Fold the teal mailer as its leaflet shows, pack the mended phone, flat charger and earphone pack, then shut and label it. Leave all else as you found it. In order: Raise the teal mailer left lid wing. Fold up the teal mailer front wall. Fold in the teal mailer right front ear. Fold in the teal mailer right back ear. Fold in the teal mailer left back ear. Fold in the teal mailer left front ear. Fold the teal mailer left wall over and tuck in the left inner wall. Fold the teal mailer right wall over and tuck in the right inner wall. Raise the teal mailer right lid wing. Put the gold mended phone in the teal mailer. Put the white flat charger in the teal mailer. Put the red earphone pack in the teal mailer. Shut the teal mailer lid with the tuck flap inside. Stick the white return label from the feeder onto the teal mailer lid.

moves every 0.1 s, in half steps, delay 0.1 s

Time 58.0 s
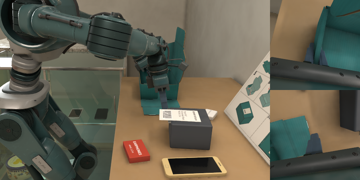C519 R525588455521598500499501400000e485519388 L526593553553585499500499400009e457530615

R503502503
hold
hold
R501522504
R498542507
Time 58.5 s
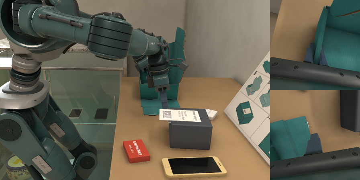C519 R526589456521598500499501400000e485520388 L526593553553585499500499400009e457530615

R500544506
R503532503
R501518510
R500506516
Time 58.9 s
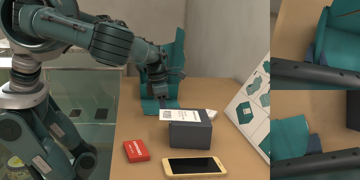C519 R525596457521598500499501400000e486523389 L526593553553585499500499400009e457530615

R501504518500498500500
R502502516
R501494512506498500500
R501484512516500498500
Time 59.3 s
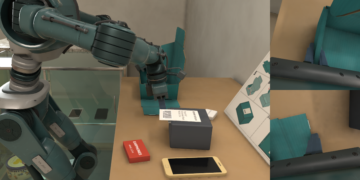C519 R525596458521598499499499400000e487523391 L526593553553585499500500400009e457530615

R502470514526500495500
R502460516534500495500
R502454522538500494500
R502452529540500493500
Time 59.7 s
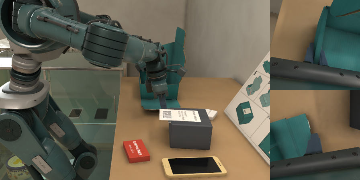C519 R525591459524596515499516401000e481522384 L526593553553585500500500400009e456530615

R501458541540500493500
R502470551540502493500
R503488555538502494500e490510493
R503506547538502494500
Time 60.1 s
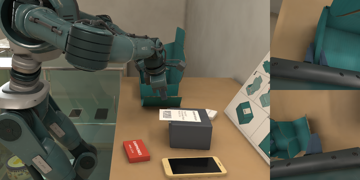C519 R525581468530585544499546411000e474523378 L526593553553585500500500400009e457531615

R503528532536504496500
R502536516538504496500
R501540504538502496500
R501538498534502497500
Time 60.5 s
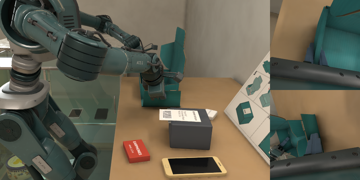C519 R525587473534568565499569428000e469529375 L526593553553585500500500400009e457531615

R502522499520502499500
R502508501
hold
hold
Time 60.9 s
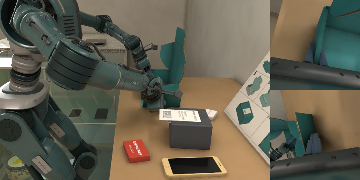C519 R525590473535559573499578438000e467531374 L526593553553585500500500400009e457531615

hold
R503494510506498500540
R502486516515500500540
R504486528510500499540e512496507
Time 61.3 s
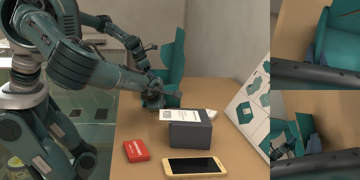C519 R525589473535556575500580440007e467531374 L526593553553585500500500400009e457531615

R505488540502500499532
R505488546
R504488543501500502500
R502478537
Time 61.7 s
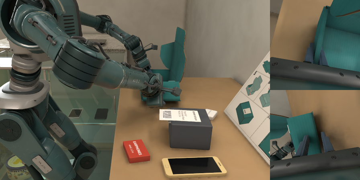C519 R525587480535554577500582443039e470531377 L526593553553585500500500400009e457530615

R502468537
R502468539498502499500
R504474543497504497500
R502480545495506495500
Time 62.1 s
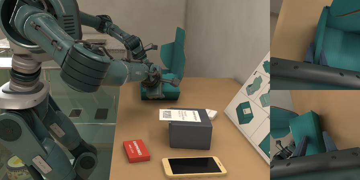C519 R525581487536553577499582443044e473534380 L526593553553585500500500400009e457530615

R502486545490508494500
R504494545484508494500
R503502541474508495500
R502510531453506494500e560492568
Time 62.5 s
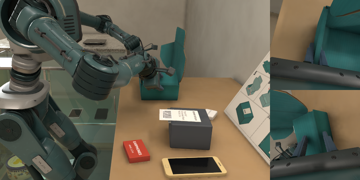C519 R526577498543559569500576435044e480542390 L526593553553585500500500400009e457530615

R501514518434506495500
R501524510428506493500
R502534508429504493500
R502540506438502494500e544482600
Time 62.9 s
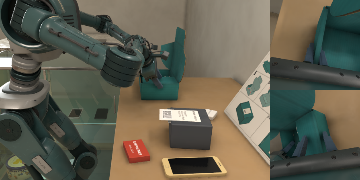C519 R526580502550580533500538407044e494537411 L526593553553585500500500400009e457530615

R501544502449502497500e529488583
R501546498463500500500
R501538498473500501500
R501524498486500502500
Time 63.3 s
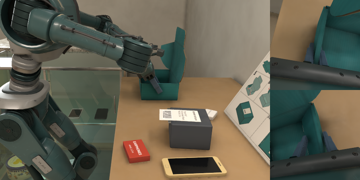C519 R526589502553584503500504400044e499536426 L526593553553585500500500400009e457531615

hold
hold
hold
R502504493500500500464
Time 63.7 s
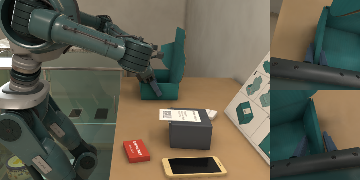C519 R526590502553585500499501400044e499536426 L526593553553585500500500400009e457531615

R503504487
R502500485
R502498485
R504498484
